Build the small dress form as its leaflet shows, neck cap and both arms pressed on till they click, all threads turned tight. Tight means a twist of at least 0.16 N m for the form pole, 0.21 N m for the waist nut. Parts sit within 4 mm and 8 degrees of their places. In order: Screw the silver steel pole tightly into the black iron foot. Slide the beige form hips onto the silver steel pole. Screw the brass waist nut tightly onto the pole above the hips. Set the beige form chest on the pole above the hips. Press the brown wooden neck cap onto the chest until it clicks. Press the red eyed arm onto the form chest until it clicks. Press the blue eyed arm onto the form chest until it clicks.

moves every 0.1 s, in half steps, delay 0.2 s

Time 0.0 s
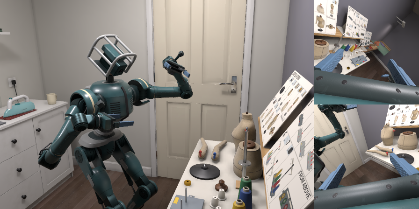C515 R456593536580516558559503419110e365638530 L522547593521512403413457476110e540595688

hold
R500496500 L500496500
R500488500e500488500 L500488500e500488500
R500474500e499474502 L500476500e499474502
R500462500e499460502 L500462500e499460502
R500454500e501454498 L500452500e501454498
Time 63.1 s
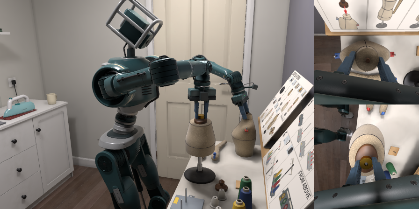C515 R540589521499600499600500497027e499529459 L610608579530593481447500415054e557544654

R500502500497620501500
R502502501498620499500
R502502501498620499500e493476508
R502502501498622499500
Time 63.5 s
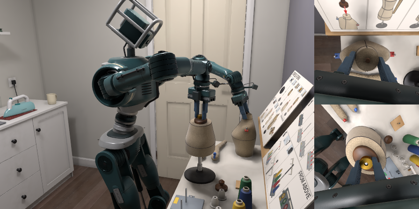C515 R539589521499600500563501423027e499525460 L610608579530593481447500415054e557544654

R503502499497620501500
R503502499497620501500
R503502499496620500500
R503502499496620500500e496468516
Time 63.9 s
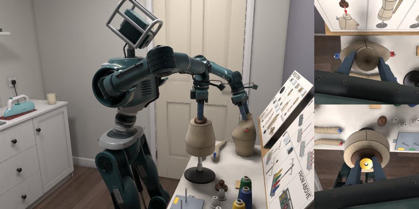C515 R539589522499600501482501402027e497521461 L610608579530593481447500415054e557544654

R504502497496620500500
R502504496497622501500
R502504496497620501500
R502504496497612501500
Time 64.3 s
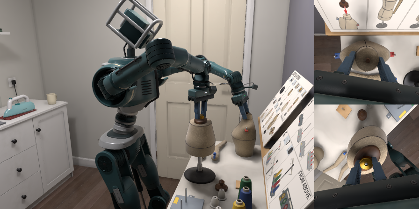C515 R540589522500600501413501450027e496515464 L610608579530593481447500415054e557544654

R500502496497572501500
R500502496497528501500e501486512
hold
hold
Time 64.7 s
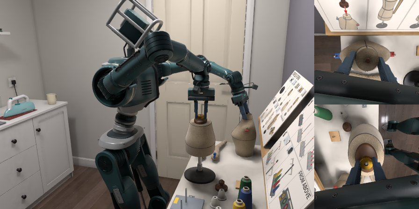C515 R540589522501600501402501521027e495510466 L610608579530593481447500415054e557544654

R500500500500500500500
hold
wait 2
R499502497499496502513
R498502495499484502500
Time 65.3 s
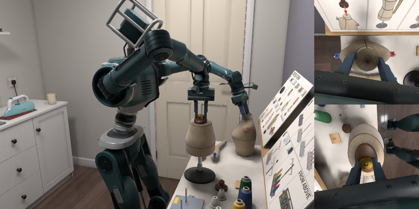C515 R540589522501600501403501523027e495509467 L610608579530593481447500415054e557544654

R498502495499446502500
R500500496499408502500
R501502498499390502500
R503502499500386500500
